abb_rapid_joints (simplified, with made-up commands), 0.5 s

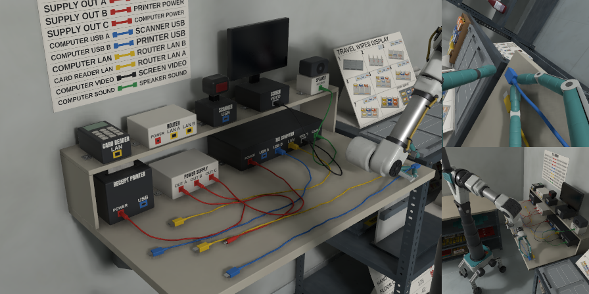R joints 29 82 -95 115 36 -103 -2, 121 -684 877, -42 -79 -44, 21 39 -90, 25, tips 0 -38 200, 8 5 200, -8 4 199. Torso joints 483. Base. Camera 107 860 1621, 35 -84 -42, -93 -38 -1
MoveAbsJ [28.7,82.4,-95.1,114.7,35.6,-102.7,-2.2], v10, fine, tool0;
g_MoveTo 24.6;
Set_thumb [0.0,-38.3,199.8];
Set_index [7.8,4.6,199.9];
Set_middle [-7.7,4.2,199.4];
Set_torso [482.5];
Set_base [0.0,0.0,0.0];

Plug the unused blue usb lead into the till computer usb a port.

MoveAbsJ [30.9,76.5,-99.1,109.6,36.4,-110.6,-0.1], v50, fine, tool0;
g_MoveTo 24.1;
Set_index [7.3,3.8,199.3];
Set_middle [-7.2,4.0,199.9];
Set_base [0.1,0.1,0.0];
